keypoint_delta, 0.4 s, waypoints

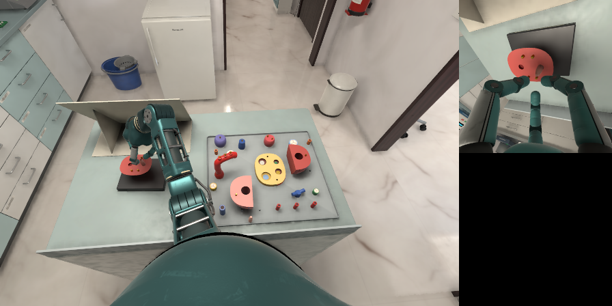R -316 629 435, -31 94 -15, 77 16 -62, 24, tips 0 -21 152, 17 10 152, -18 10 152. Base. Head -5 54. Camera 1632, 0 81 58, 100 0 0

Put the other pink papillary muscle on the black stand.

R500494485496499501504501495t500501500i499500500m499501500 B500500499 E501500
